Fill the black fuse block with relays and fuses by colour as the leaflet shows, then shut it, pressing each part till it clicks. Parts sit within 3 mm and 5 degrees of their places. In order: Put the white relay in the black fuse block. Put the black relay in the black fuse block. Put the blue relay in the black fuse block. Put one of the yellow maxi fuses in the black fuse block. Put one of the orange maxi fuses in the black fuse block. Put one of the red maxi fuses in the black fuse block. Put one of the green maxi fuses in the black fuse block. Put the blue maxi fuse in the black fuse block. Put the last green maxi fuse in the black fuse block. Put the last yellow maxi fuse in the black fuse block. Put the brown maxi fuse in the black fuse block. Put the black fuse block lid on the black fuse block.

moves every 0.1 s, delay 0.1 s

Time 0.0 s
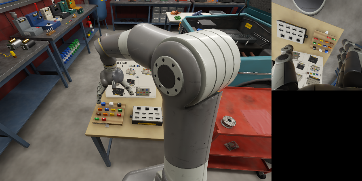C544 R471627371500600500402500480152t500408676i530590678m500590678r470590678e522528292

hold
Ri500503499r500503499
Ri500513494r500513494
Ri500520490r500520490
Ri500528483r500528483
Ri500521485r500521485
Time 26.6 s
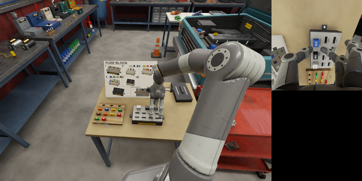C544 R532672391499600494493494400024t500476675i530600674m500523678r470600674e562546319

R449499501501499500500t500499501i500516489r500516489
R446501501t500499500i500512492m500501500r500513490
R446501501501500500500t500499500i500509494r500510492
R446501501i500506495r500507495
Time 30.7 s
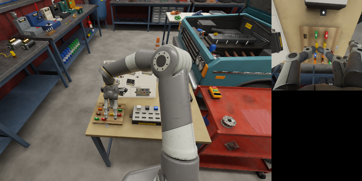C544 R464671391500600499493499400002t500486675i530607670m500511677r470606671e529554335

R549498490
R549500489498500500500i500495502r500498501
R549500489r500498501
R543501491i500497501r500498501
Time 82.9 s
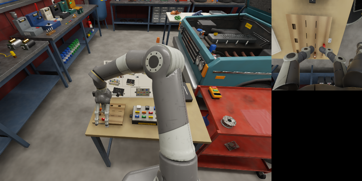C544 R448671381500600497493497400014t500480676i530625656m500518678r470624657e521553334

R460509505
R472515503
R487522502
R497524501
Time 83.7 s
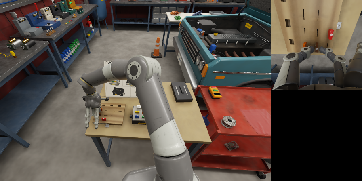C544 R433684383500600498493498400015t500480676i530625657m500518678r470624657e507566341

hold
hold
R500499499
R501498499
hold
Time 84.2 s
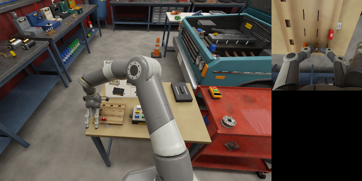C544 R433684383500600498493498400015t500480676i530625657m500518678r470624657e507566341

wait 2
Rt500504500m500495500
R500500500
Rt500504500m500495500
Rt500504500m500495500
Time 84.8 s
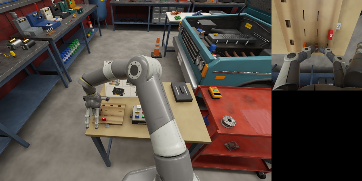C544 R433684383500600498493498400009t500482676i530625657m500515678r470624657e507566341

Rt500499500m500499500
Rt500507497i500497503m500487494r500497503
Rt500515493i500493506m500475487r500494505
Rt500522489i500493506m500468481r500493506
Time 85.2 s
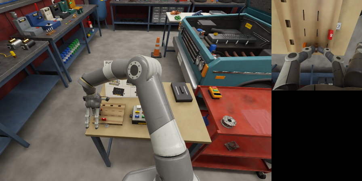C544 R433684383500600498493498400004t500484675i530624658m500511677r470623658e507566341

R500495500i500492506m500470483r500492506
R500487500i500492506m500470483r500492506
R503475500i500492506r500492506
R507464499i500492505r500492505
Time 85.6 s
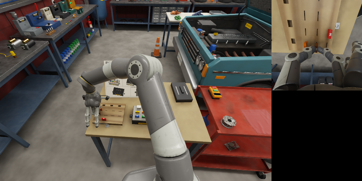C544 R433680383500600498493498400002t500485675i530614666m500510677r470614665e507564340

R520464497i500492505r500492505
R537476495i500492505r500492505
R550489495i500492505r500492505e536478487
R554496494i500493504r500492504
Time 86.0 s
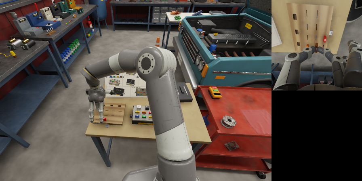C544 R445667382500600498493498400002t500485675i530604672m500510677r470604672e516554334

R555500494
R554500493498500500500r500496502
R554500494i500498501r500496502
R554500494
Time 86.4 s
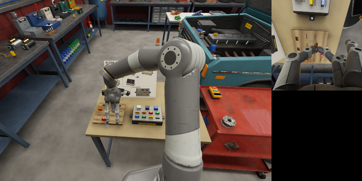C544 R469667379499600497493497400002t500485675i530599675m500510677r470597675e531546327

R554500493
R555500494499500499500
R554500494
R554500494
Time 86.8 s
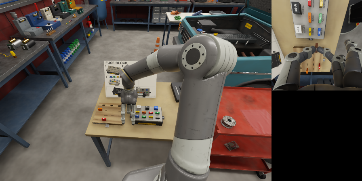C544 R493667376500600497493497400002t500485675i530598675m500510677r470595677e542540318

R554499493499500500500
R554499494
R553500495499500499500
R552501494
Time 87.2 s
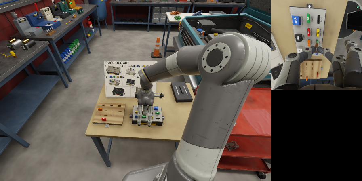C544 R517667374499600496493496400002t500485675i530598675m500510677r470594677e551536308

R545502494499500499500e516499489
R535503496e519503494
R523508498499500500500e517506500
R512514499e511507507
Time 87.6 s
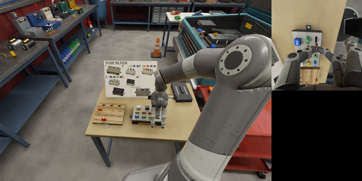C544 R535668371499600495493495400002t500485675i530598675m500510677r470594677e558535303

R505513499e506505508
Re502502504
R500501499
hold
